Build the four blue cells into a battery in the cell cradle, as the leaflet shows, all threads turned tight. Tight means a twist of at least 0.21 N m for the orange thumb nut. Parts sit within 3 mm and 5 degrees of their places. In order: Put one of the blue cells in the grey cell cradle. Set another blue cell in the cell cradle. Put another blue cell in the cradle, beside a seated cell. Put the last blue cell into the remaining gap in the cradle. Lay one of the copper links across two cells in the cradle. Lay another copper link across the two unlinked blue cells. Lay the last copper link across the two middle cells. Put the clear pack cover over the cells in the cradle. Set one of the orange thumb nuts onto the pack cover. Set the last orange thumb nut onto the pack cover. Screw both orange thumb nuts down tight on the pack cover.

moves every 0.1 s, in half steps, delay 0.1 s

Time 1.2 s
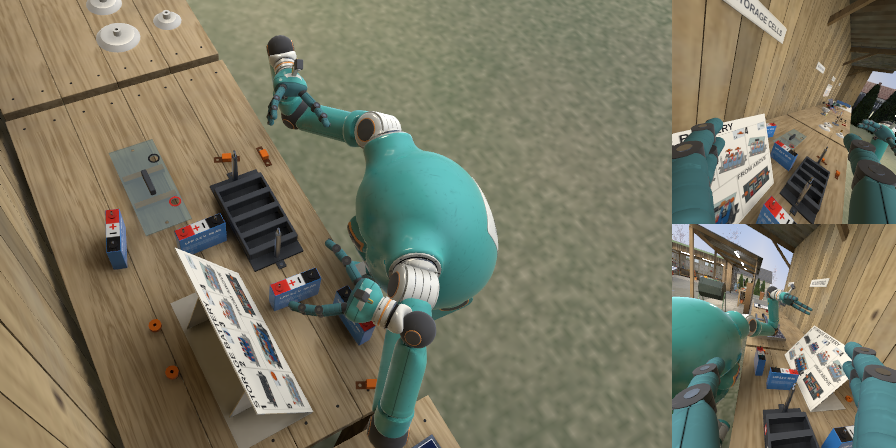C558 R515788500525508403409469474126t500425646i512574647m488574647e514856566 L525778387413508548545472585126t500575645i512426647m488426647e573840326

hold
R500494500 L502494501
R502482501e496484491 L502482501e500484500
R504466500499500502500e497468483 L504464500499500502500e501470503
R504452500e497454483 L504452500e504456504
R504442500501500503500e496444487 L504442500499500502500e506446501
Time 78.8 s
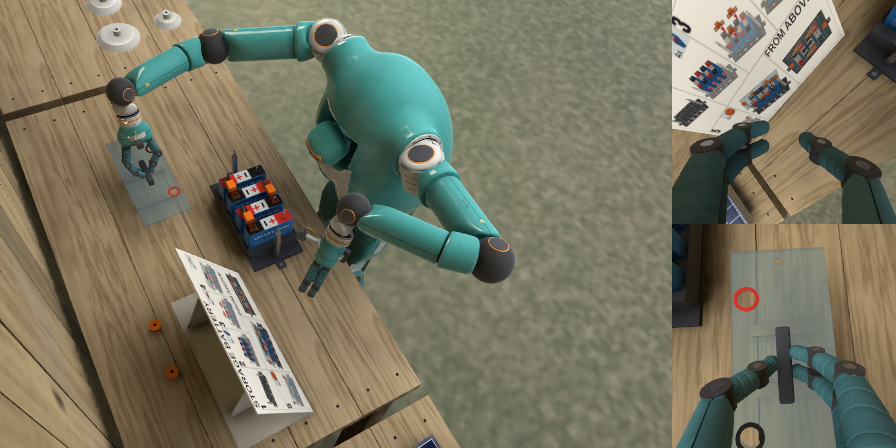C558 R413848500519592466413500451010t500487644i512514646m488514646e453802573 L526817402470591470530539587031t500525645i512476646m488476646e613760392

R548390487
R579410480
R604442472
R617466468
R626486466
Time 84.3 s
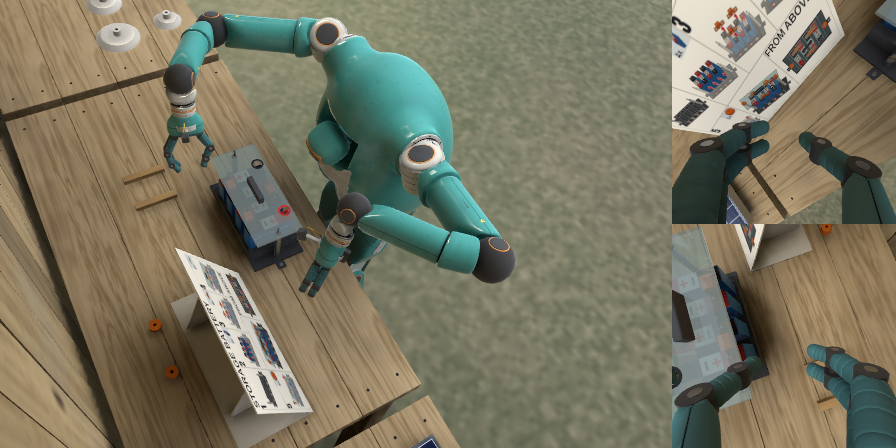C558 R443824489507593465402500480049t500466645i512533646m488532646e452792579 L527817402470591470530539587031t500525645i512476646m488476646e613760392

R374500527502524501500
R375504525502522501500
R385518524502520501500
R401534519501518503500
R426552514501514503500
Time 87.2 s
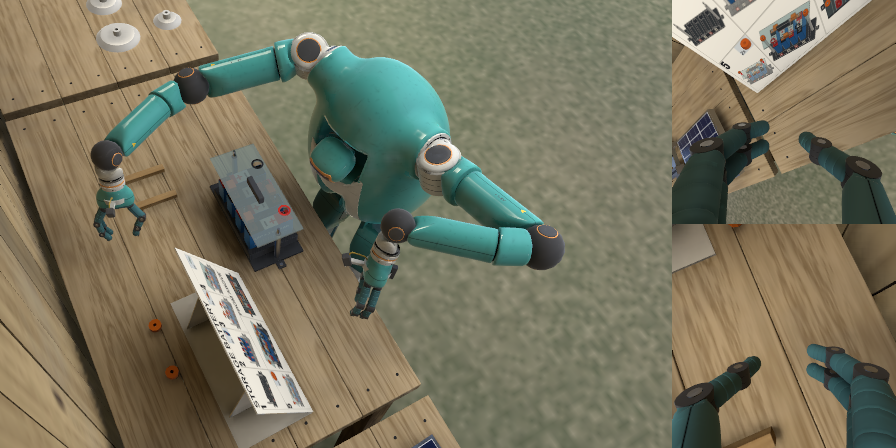C558 R406856446506594466402500482049t500466645i512533646m488532646e442801530 L558816389479591463505539592031t500525645i512476646m488476646e644760403

B510508568
B509507562
B508506552
B506504541
R499498503500500500500 B504503528
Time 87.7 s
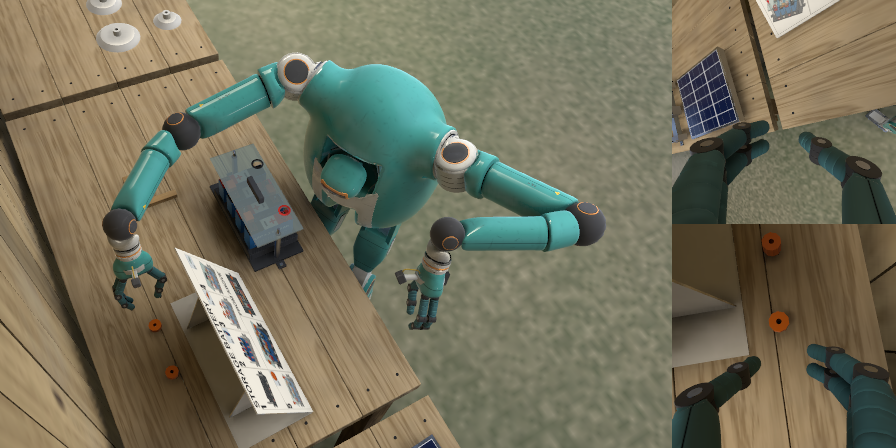C558 R427856403514594469409500458049t500466645i512533646m488532646e442801493 L588817384489591459483539591031t500525645i512476646m488476646e669760419

B502502514
hold
hold
hold
hold
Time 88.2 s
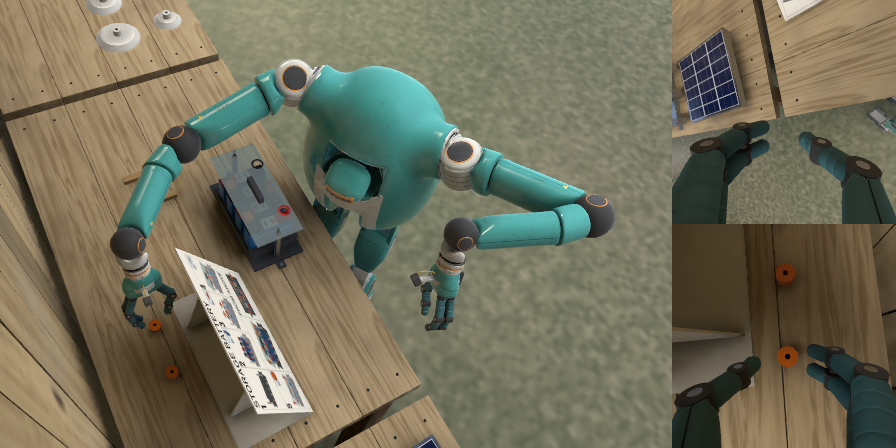C558 R433855395516594470411500454049t500466645i512533646m488532646e443801485 L595817384491591459478539590031t500525645i512476646m488476646e674760423

hold
R499510498
R496524497
R495540496
R495548496
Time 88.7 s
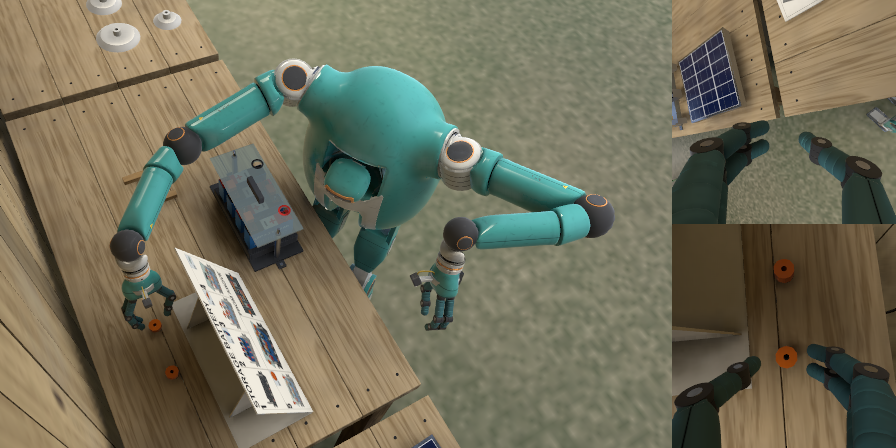C558 R433859395516594470411500454049t500466645i512533646m488532646e444802484 L595817385491591459478539590031t500525645i512476646m488476646e674760423

R498544496
R500532500
R500516500
hold
hold
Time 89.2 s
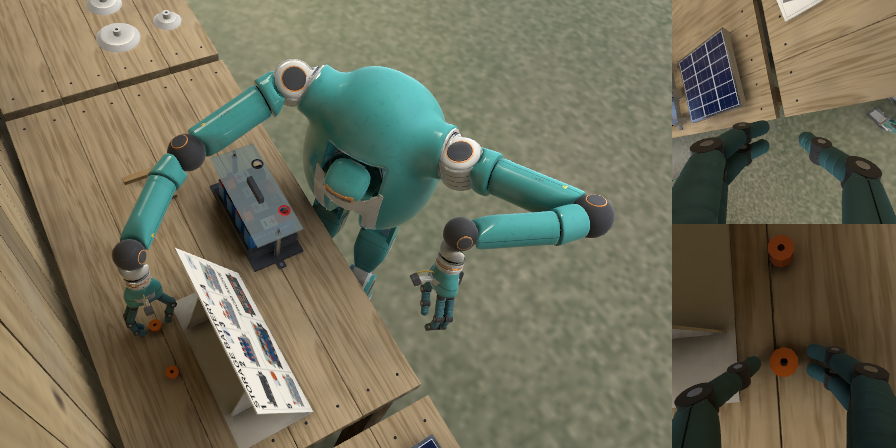C558 R432867394516594470411500454049t500466645i512533646m488532646e446806483 L595816385491591459478539590031t500525645i512476646m488476646e674760423

hold
Rt500503500i500496500m500496500
Rt500511500i500488500m500489500
Rm500489500
Rt500511500i500488500m500489500
Rt500501500i500499500m500499500
Rt500506499i500495499m500495499
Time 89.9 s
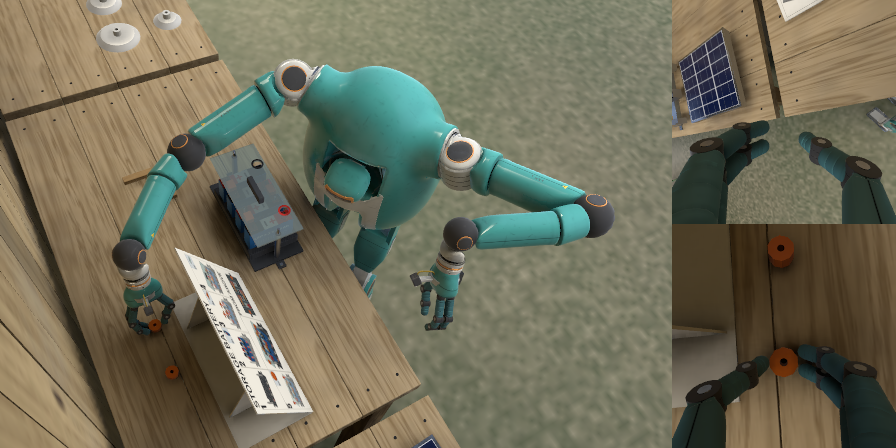C558 R432867394516594470411500454028t500476645i512522646m488522646e446806483 L595817385491591459478539590031t500525645i512476646m488476646e674760423

Rt500512496i500491497m500491497
Rt500517494i500487496m500487496
Ri500488496
Rt500514495i500488496m500487496
hold
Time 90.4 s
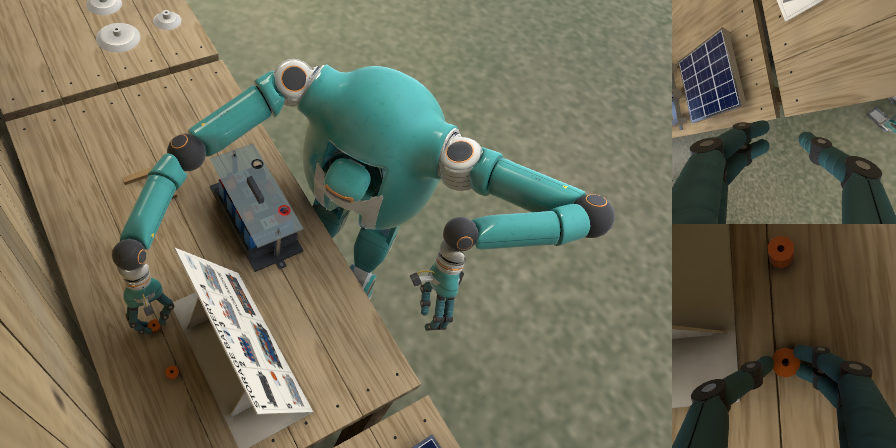C558 R432867394516594469411500454020t500481644i512518646m488520646e446806483 L595817385491591459478539590031t500525645i512476646m488476646e674760423

Rt500513495i500492498m500485495
hold
hold
R499492503
R498478508
